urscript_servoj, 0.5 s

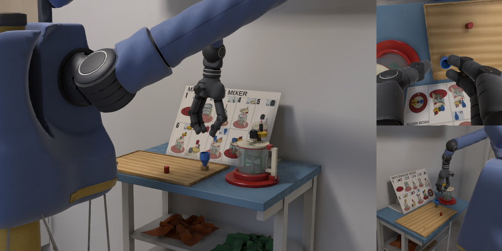R joints 133 42 -123 133 -63 23 88, 553 -183 164, -3 8 -100, 1 100 8, 28, tips 0 -26 177, 15 24 178, -15 25 178. Torso joints 567. Camera -806 -1283 514, 74 64 -19, 66 -75 0
servoj([2.3242, 0.7409, -2.1497, 2.3299, -1.0974, 0.3928, 1.5373])
rq_move(208)
set_thumb([0.000, -0.026, 0.177])
set_index([0.015, 0.024, 0.178])
set_middle([-0.015, 0.025, 0.178])
set_torso([0.567])

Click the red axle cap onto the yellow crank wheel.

servoj([2.2021, 0.5686, -2.0945, 2.4637, -1.0143, 0.2093, 1.7567])
set_index([0.015, 0.025, 0.178])
set_middle([-0.015, 0.024, 0.178])
